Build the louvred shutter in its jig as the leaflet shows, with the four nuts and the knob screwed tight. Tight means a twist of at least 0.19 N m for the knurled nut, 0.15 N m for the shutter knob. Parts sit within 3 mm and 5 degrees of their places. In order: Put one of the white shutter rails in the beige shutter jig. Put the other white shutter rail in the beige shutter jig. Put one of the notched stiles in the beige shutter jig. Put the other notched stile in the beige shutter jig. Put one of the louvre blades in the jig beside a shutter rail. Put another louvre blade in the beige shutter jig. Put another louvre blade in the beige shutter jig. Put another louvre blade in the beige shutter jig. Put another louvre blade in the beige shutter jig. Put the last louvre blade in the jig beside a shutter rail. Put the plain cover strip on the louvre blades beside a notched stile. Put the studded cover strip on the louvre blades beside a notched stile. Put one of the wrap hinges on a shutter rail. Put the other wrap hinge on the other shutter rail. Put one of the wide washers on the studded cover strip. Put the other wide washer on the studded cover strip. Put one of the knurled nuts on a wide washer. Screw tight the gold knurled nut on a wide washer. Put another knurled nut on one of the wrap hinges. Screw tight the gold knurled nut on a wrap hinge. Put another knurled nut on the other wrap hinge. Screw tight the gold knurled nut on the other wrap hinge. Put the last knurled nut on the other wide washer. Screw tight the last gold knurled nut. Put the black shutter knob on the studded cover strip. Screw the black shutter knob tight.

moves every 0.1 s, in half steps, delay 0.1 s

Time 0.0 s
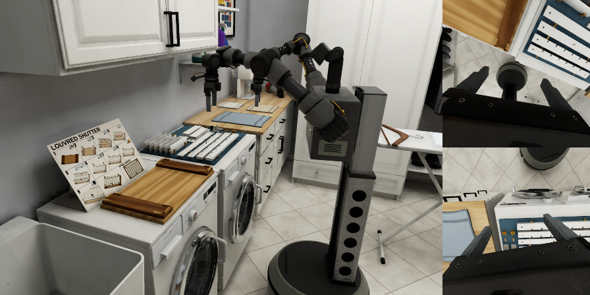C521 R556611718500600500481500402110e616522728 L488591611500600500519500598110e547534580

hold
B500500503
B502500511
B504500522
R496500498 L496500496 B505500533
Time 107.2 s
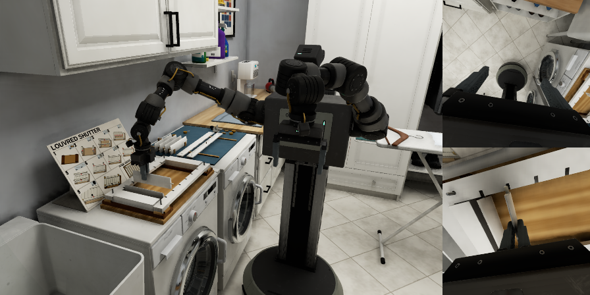C521 R419651541500600500537500593008e449549588 L554591440500600500408500540110e597535491

R500530500
R500528500
R500524500
R502518500
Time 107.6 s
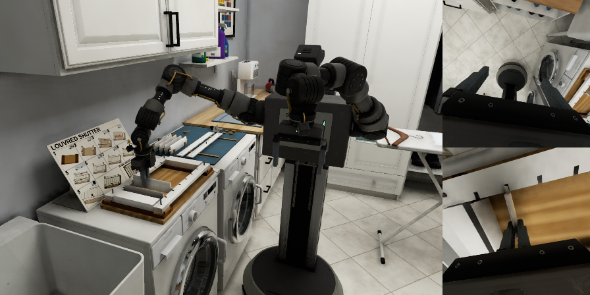C521 R419657541500600500537500593008e447552586 L554591440500600500408500540110e597535491

R502514500
R502510500
R500504500
hold
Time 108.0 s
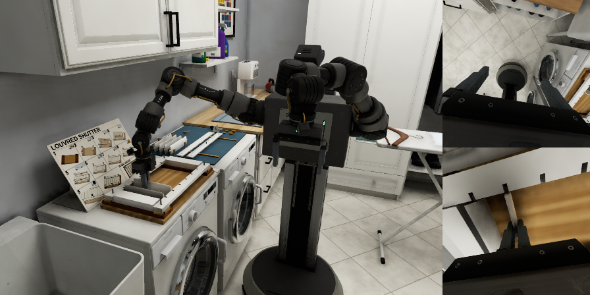C521 R419660541499600500537500593008e446554586 L554591441500600500408500540110e597535491

hold
R500502500500500498515
R500502500500500498512
R500502500500500500500
hold
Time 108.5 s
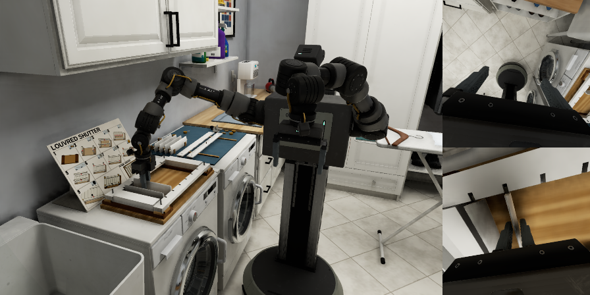C521 R419660541500600500537500593023e446555586 L554591441500600500408500540110e597535491

R502480500
R502446500
R501432512500506500500
R500446536500514500500
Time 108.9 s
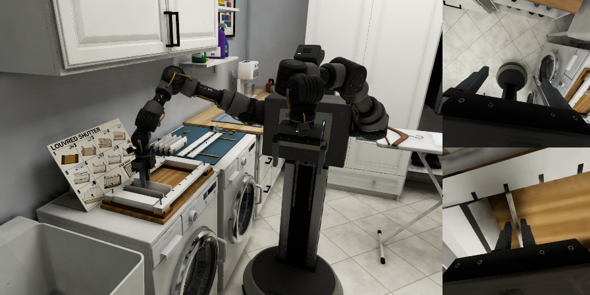C521 R419656541500600500537500593020e447552587 L554591440500600500408500540110e597535491

R498470566500522500500
R496486590500526500500
R494494608500530500500
R496498622502532500500
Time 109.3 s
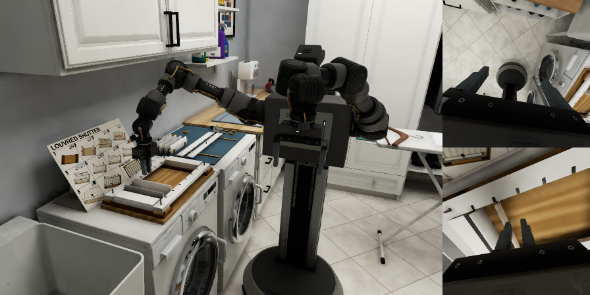C521 R419648552499600499549501587020e449549600 L554591440500600500408500540110e597535491

R497498631502534498503e517514613
R499500633502538498500e528504606
R497500633500540500500e537492595
R497500634502540500500
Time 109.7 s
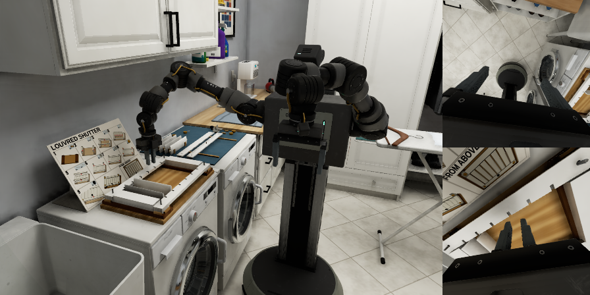C521 R418648578500600499569500573020e452552623 L554591441500600500408500540110e597535491

R495498634502540500500
R495500634502542500500
R497500633502540500500
R497498633502540500500
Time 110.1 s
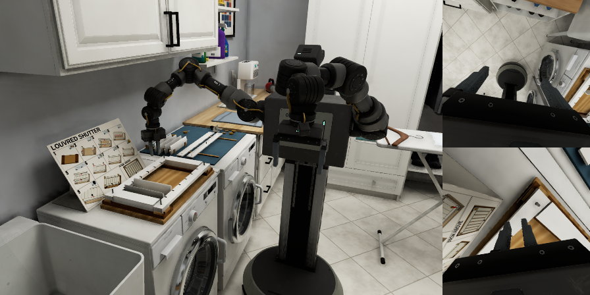C521 R417648605500600499587501550023e461549639 L554591441500600500408500540110e597535491

R495498632500540500500
R495498632500540500500
R495500634502540500500
R495500632502540500500
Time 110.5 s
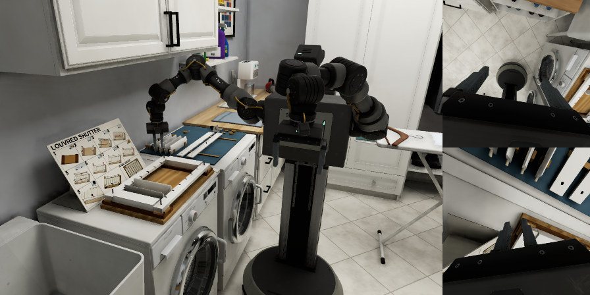C521 R417648632500600499597500523023e469547650 L554591441500600500408500540110e597535491

R497500633500540500500
R497498633500540500500
R495498630502540500500
R496500622502538500500
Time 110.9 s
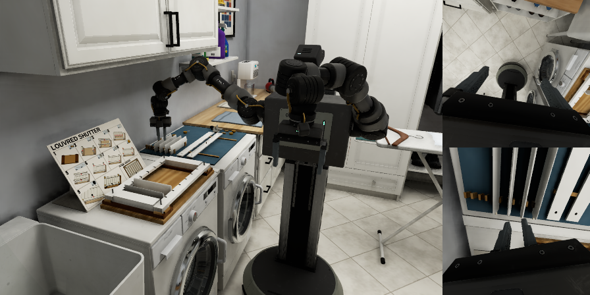C521 R416648659500600499600500495023e474549656 L554591441500600500408500540110e597535491

R496502608502534500500
R497500592502528500500
R498500572502522500500
R498498556500516500500
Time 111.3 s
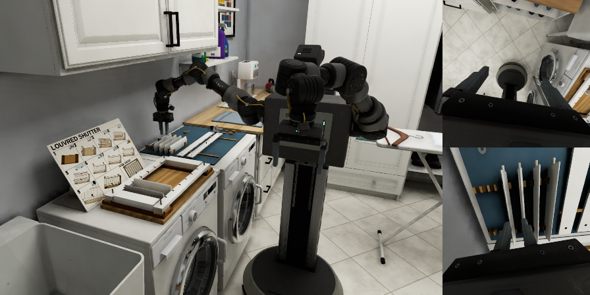C521 R415648682500600500596500471023e472555659 L554591441500600500408500540110e597535491

R500498536500512500500
R500500516
hold
hold
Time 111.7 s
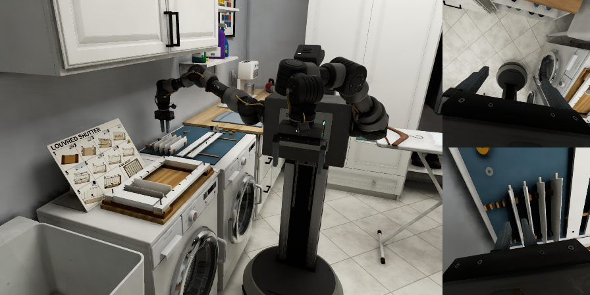C521 R415648690500600499593500463023e471559659 L554591441500600500408500540110e597535491

hold
R502514500
R502532500
R500546500
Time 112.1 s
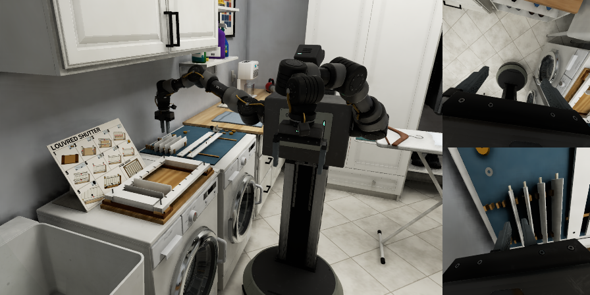C521 R415650690500600500593500463023e471560659 L554591440500600500408500540110e597535491

R500550500
R500546500
R502538500
R502528500
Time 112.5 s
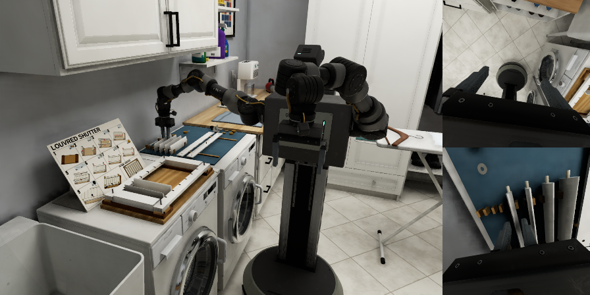C521 R415660690500600500593500463023e470566661 L554591441500600500408500540110e597535491

R500522500
hold
hold
R502498500
